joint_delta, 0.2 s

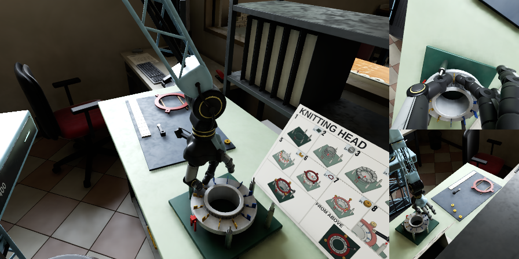R joints 7 36 5 116 -5 28 -29, 642 -34 89, 0 0 -100, 86 50 1, 5, tips 0 -16 175, 30 102 173, 0 12 177, -30 102 173. Torso joints 580. Base. Camera 476 -516 632, 23 79 -57, 96 -28 0

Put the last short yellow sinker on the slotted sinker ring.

R500497501500500503500502t500499500i500500500m500500500r500500500 B500500500
